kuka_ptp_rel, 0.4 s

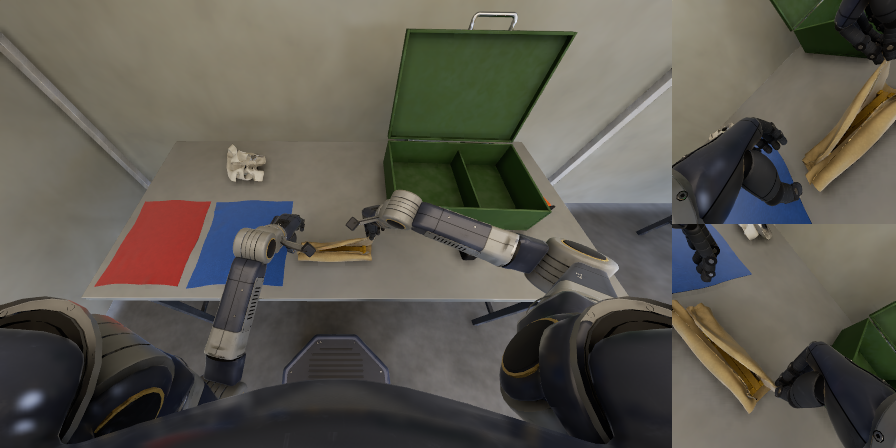R joints 45 59 -101 102 37 -68 49, 454 -106 98, -16 -5 -99, 95 26 -17, 0, tips 13 39 125, 18 50 125, 3 48 126, -12 47 122, -28 49 109. L joints -25 -4 14 112 1 -66 -1, 441 122 97, 9 -1 -100, -97 22 -9, 60, tips 15 -9 124, 21 -84 125, 4 -84 125, -12 -85 122, -28 -87 109. Torso joints 637. Base. Head 0 57. Camera 103 -1 705, 54 0 -84, 0 -100 0

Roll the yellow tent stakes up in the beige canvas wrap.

R: PTP_REL {A1 -1.60, A2 0.63, A3 1.81, A4 -2.83, A5 1.68, A6 0.72, A7 -1.76}
L: GRIP(60.0)
